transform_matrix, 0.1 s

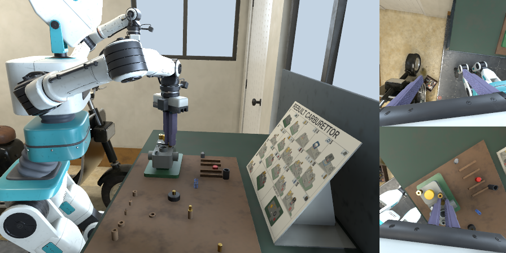R 435 -141 112, 0 0 -100, 58 -82 0, 13. L 336 414 318, 0 0 -100, 0 -100 0, 128. Base. Camera 293 -1062 455, 21 93 -29, 98 -22 2
right matrix: 0.816 0.578 0.003 0.435 0.578 -0.816 0.001 -0.141 0.003 0.001 -1.000 0.112; gripper: 0.013
left matrix: 1.000 0.000 0.000 0.336 0.000 -1.000 0.000 0.414 0.000 0.000 -1.000 0.318; gripper: 0.128
base: 0.000 0.000 0.000

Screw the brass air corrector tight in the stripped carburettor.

right matrix: 0.904 0.428 0.003 0.435 0.428 -0.904 0.001 -0.141 0.003 0.001 -1.000 0.112; gripper: 0.028
left matrix: 1.000 0.000 0.000 0.337 0.000 -1.000 -0.001 0.413 0.000 0.001 -1.000 0.318
